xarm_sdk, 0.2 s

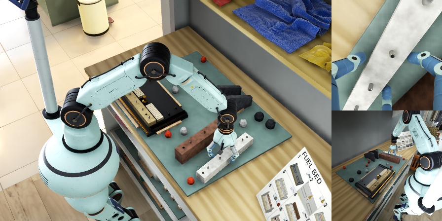R 450 -324 50, 0 0 -100, -17 99 0, 77, tips 0 -47 147, 40 23 146, -40 23 146. Base. Camera -273 -1142 1436, 34 61 -72, 85 -53 -5
arm.set_servo_cartesian([449.7, -323.6, 49.8, -180.0, -0.1, -170.4])
arm.set_gripper_position(460)
arm.move_thumb(0.0, -46.8, 146.7)
arm.move_index(39.9, 23.1, 146.1)
arm.move_middle(-40.0, 23.3, 146.0)
base.move(0.0, 0.0, 0.0)

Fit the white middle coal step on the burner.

arm.set_servo_cartesian([450.1, -323.8, 49.0, -179.9, 0.0, -170.4])
arm.set_gripper_position(464)
arm.move_thumb(0.0, -47.1, 147.3)
arm.move_index(40.2, 23.2, 146.1)
arm.move_middle(-40.5, 24.1, 146.1)
base.move(0.1, 0.0, 0.0)
